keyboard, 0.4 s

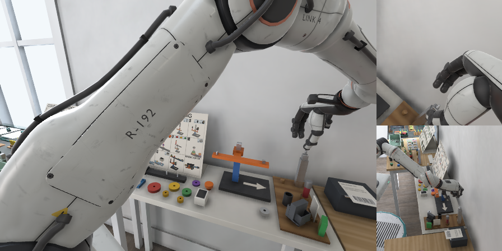R 428 240 577, 2 97 22, 13 -22 97, 50, tips 21 31 177, 33 102 178, 9 102 178, -14 57 94, -30 56 85. Camera 481, 0 31 95, 100 -1 0

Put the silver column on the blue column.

> d39 f26 w19 i2 e11
